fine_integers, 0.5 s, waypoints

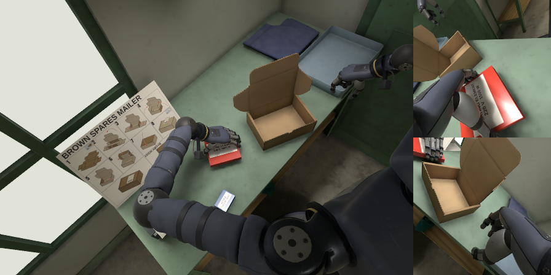R 434 -292 951, 0 3 -100, 86 51 2, 29, tips 14 17 124, 16 77 126, 6 43 74, -10 40 66, -22 39 59. L 505 180 837, 0 0 -100, 23 97 0, 96, tips 16 23 117, 21 -115 118, 4 -114 121, -12 -114 118, -32 -110 99. Camera 69 321 1712, 51 -11 -86, -43 -89 -14
43440,-29158,95080,-15512,-27181,-461,2851,1446,1662,12402,1552,7717,12586,578,4308,7419,-1014,4038,6562,-2173,3889,5911,50509,18018,83725,-3634,-31191,22,9600,1559,2296,11740,2070,-11532,11823,380,-11392,12051,-1249,-11398,11781,-3248,-10994,9866

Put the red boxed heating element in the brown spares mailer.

43396,-29192,95108,-15513,-27187,-472,2879,1465,1661,12398,1545,7707,12586,576,4277,7441,-1018,4043,6581,-2157,3944,5898,50491,14958,91336,-3494,-31254,20,9600,1372,1074,12177,2072,-10803,12121,410,-10780,12143,-1226,-10888,11962,-3227,-10935,9875
